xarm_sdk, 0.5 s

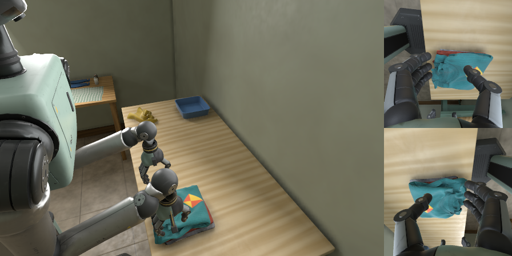R 360 -125 178, 6 6 -100, -100 1 -6, 65, tips 0 -42 145, 23 41 146, 0 41 146, -23 41 146. L 357 112 177, 6 -7 -100, 100 1 6, 65, tips 0 42 145, 23 -41 147, 0 -41 147, -23 -41 146. Base. Camera 268 -572 897, 28 77 -57, 94 -34 0
right.set_servo_cartesian([359.6, -125.5, 178.2, -176.3, 3.7, -90.1])
right.set_gripper_position(441)
right.move_thumb(0.0, -42.2, 145.0)
right.move_index(23.0, 40.8, 146.4)
right.move_middle(0.0, 40.9, 146.4)
right.move_ring(-23.0, 40.9, 146.4)
left.set_servo_cartesian([356.6, 112.4, 177.0, 176.6, 3.9, 90.1])
left.set_gripper_position(438)
left.move_thumb(0.0, 41.9, 145.3)
left.move_index(23.0, -40.9, 146.6)
left.move_middle(0.0, -40.7, 146.6)
left.move_ring(-23.0, -40.8, 146.5)
base.move(0.0, 0.0, 0.0)

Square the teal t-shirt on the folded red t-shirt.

right.set_servo_cartesian([355.9, -111.3, 172.1, -170.7, 3.4, -89.7])
right.set_gripper_position(407)
right.move_thumb(0.0, -39.2, 145.0)
right.move_index(23.0, 38.8, 146.4)
right.move_middle(0.0, 38.9, 146.4)
right.move_ring(-23.0, 38.9, 146.4)
left.set_servo_cartesian([354.6, 103.8, 171.6, 171.2, 3.4, 90.3])
left.set_gripper_position(405)
left.move_thumb(0.0, 39.4, 144.8)
left.move_index(23.0, -38.9, 146.6)
left.move_middle(0.0, -38.7, 146.6)
left.move_ring(-23.0, -38.8, 146.5)
base.move(0.0, -0.1, 0.0)
